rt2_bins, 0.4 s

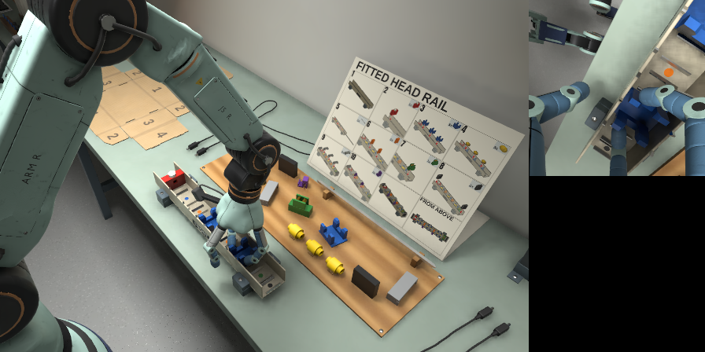R 329 -95 52, -25 6 -97, 94 -22 -26, 55, tips 0 -40 147, 27 19 145, -27 19 144. Base. Camera -44 -484 752, 57 46 -67, 61 -79 -2

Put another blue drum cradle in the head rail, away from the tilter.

0 128 128 137 128 128 128 141 128 128 128 134 128 130 121 127 130 128 128 128
